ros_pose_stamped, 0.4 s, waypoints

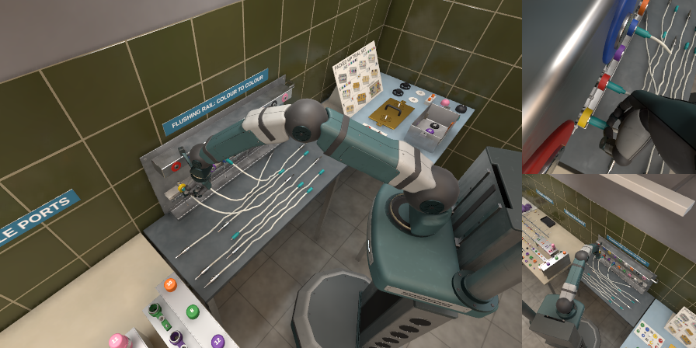R 752 -1 151, 56 44 -70, -40 -59 -70, 0, tips 17 39 106, 19 54 108, 6 45 63. Base. Camera 333 517 983, 18 -63 -75, -96 -28 1
pose: {position: {x: 0.7517, y: -0.0006, z: 0.1511}, orientation: {x: -0.868, y: 0.309, z: -0.207, w: 0.328}}
gripper: {position: 0.0000}
thumb: {thumb_x: 0.0166, thumb_y: 0.0385, thumb_z: 0.1058}
index: {index_x: 0.0189, index_y: 0.0539, index_z: 0.1077}
middle: {middle_x: 0.0063, middle_y: 0.0448, middle_z: 0.0627}
base: {forward: 0.0000, left: 0.0000, turn_left: 0.000}

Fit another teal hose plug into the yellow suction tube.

pose: {position: {x: 0.7505, y: 0.0004, z: 0.1511}, orientation: {x: -0.868, y: 0.309, z: -0.208, w: 0.327}}
gripper: {position: 0.0001}
thumb: {thumb_x: 0.0191, thumb_y: 0.0474, thumb_z: 0.0994}
index: {index_x: 0.0208, index_y: 0.0459, index_z: 0.1013}
middle: {middle_x: 0.0063, middle_y: 0.0444, middle_z: 0.0662}
